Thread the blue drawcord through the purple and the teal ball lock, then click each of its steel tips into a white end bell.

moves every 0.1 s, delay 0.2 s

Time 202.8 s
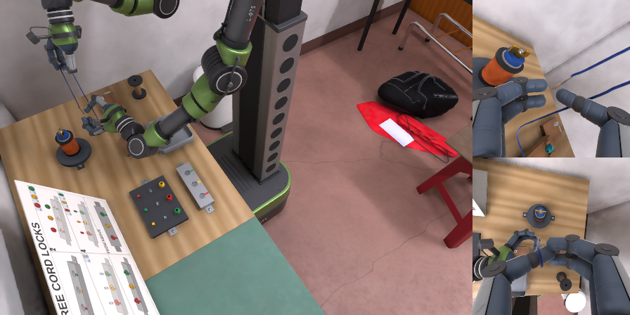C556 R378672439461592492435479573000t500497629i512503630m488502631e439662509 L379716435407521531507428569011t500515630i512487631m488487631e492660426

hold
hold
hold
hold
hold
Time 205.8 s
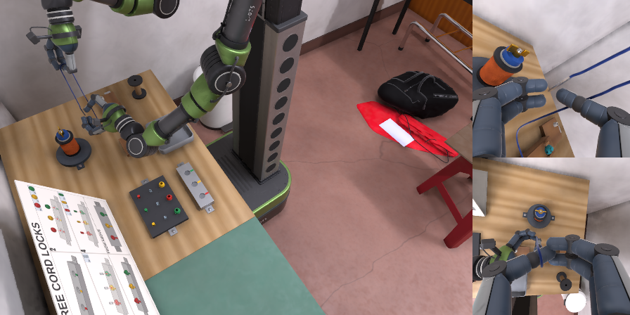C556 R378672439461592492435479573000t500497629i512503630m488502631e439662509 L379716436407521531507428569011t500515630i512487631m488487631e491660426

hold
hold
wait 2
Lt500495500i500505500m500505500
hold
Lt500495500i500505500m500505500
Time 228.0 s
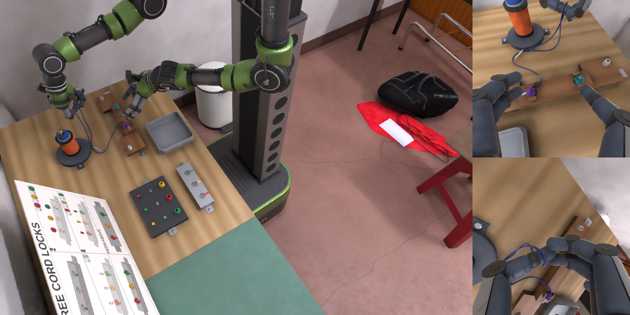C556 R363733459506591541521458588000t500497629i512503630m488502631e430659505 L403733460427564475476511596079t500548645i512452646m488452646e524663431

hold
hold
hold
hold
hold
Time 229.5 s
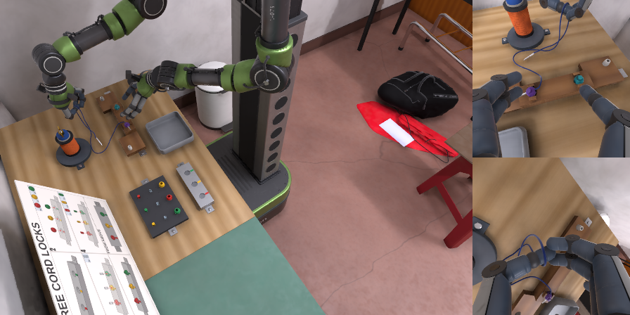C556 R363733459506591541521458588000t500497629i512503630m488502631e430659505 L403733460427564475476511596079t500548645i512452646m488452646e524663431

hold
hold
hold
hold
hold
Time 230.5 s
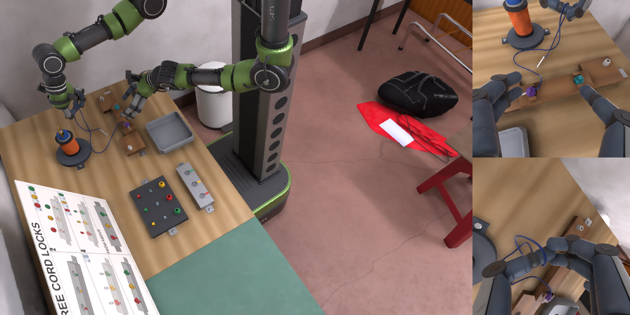C556 R363733459506591541521458588000t500497629i512503630m488502631e430659505 L403733460427564475476511596079t500548645i512452646m488452646e524663431

hold
hold
hold
hold
hold
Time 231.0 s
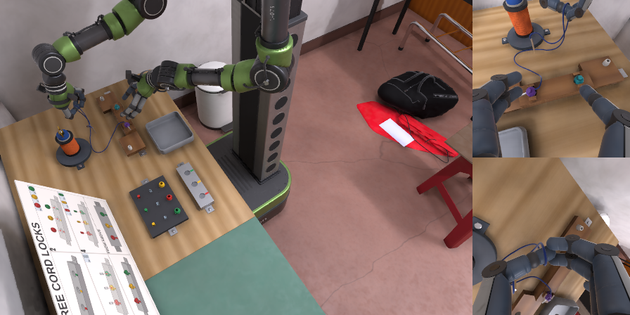C556 R363733459506591541521458588000t500497629i512503630m488502631e430659505 L403733460427564475476511596079t500548645i512452646m488452646e524663431

hold
hold
hold
hold
hold
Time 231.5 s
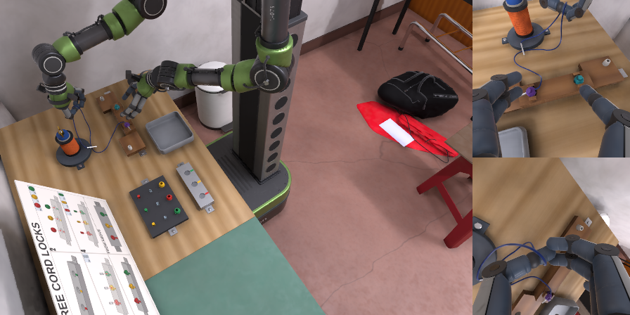C556 R363733459506591541521458588000t500497629i512503630m488502631e430659505 L403733460427564475476511596079t500548645i512452646m488452646e524663431

hold
hold
hold
hold
hold
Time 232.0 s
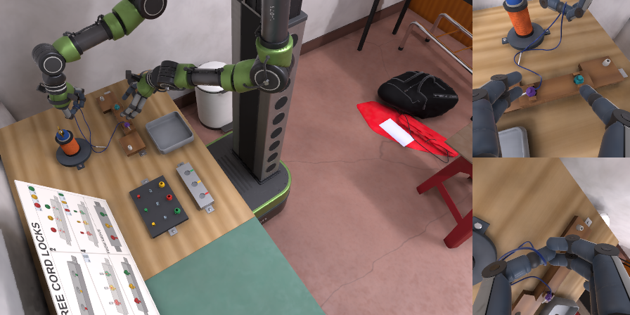C556 R363733459506591541521458588000t500497629i512503630m488502631e430659505 L403733460427564475476511596079t500548645i512452646m488452646e524663431

hold
hold
hold
hold
hold
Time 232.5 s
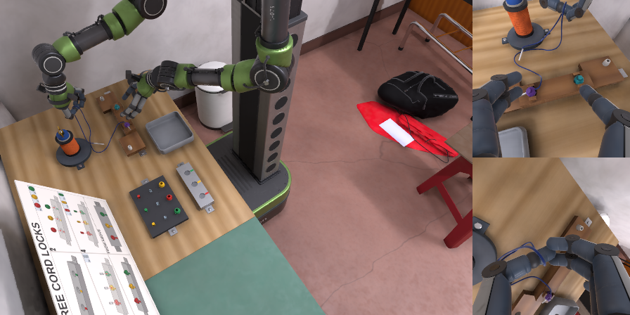C556 R363733459506591541521458588000t500497629i512503630m488502631e430659505 L403733460427564475476511596079t500548645i512452646m488452646e524663431

hold
hold
hold
hold
hold
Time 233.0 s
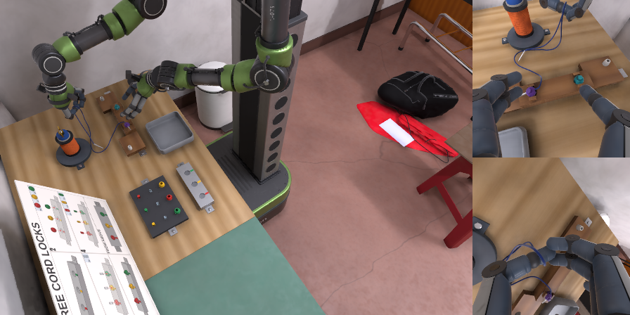C556 R363733459506591541521458588000t500497629i512503630m488502631e430659505 L403733460427564475476511596079t500548645i512452646m488452646e524663431

hold
hold
hold
hold
hold
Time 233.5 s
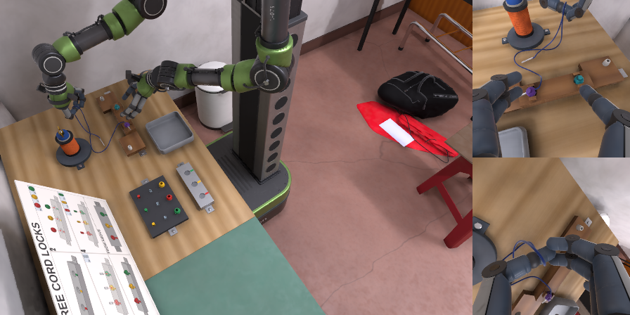C556 R363733459506591541521458588000t500497629i512503630m488502631e430659505 L403733460427564475476511596079t500548645i512452646m488452646e524663431

hold
hold
hold
hold
hold
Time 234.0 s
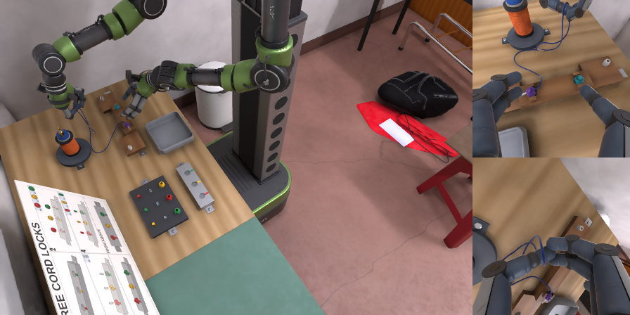C556 R363733459506591541521458588000t500497629i512503630m488502631e430659505 L403733460427564475476511596079t500548645i512452646m488452646e524663431

hold
hold
hold
hold
hold
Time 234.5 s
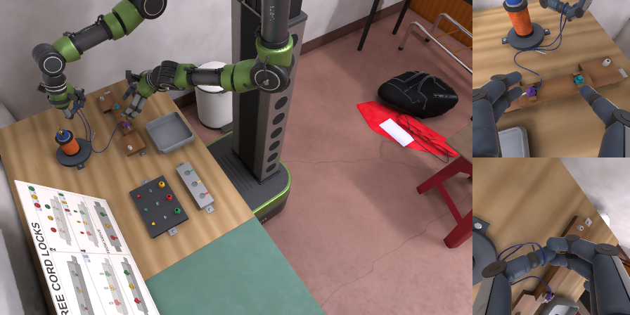C556 R363733459506591541521458588000t500497629i512503630m488502631e430659505 L403733460427564475476511596079t500548645i512452646m488452646e524663431

hold
hold
hold
hold
hold
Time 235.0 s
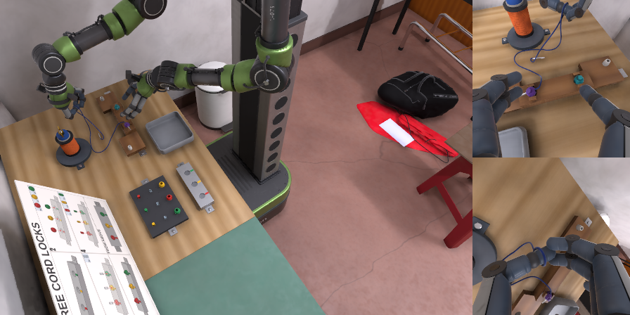C556 R363733459506591541521458588000t500497629i512503630m488502631e430659505 L403733460427564475476511596079t500548645i512452646m488452646e524663431

hold
hold
hold
hold
hold
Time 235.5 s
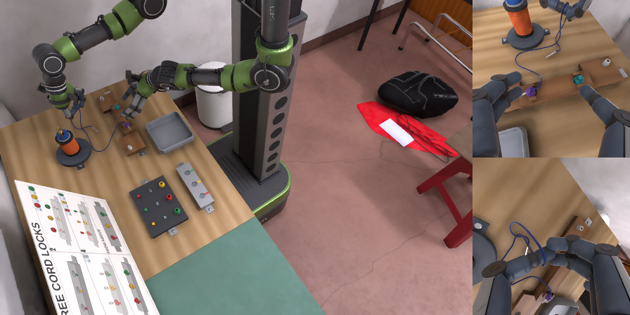C556 R363733459506591541521458588000t500497629i512503630m488502631e430659505 L403733460427564475476511596079t500548645i512452646m488452646e524663431

hold
hold
hold
hold
hold
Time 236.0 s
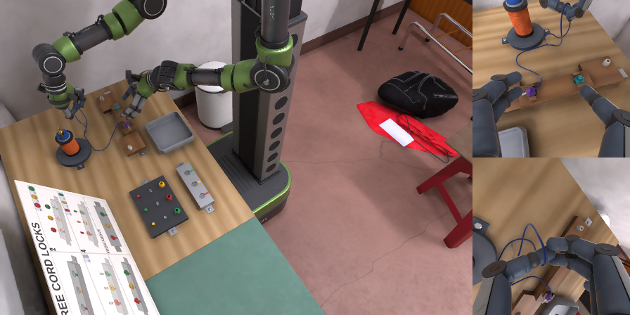C556 R363733459506591541521458588000t500497629i512503630m488502631e430659505 L403733460427564475476511596079t500548645i512452646m488452646e524663431

hold
hold
hold
hold
hold
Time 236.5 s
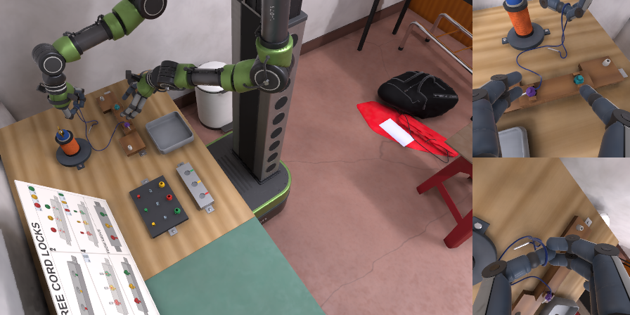C556 R363733459506591541521458588000t500497629i512503630m488502631e430659505 L403733460427564475476511596079t500548645i512452646m488452646e524663431

hold
hold
hold
hold
hold
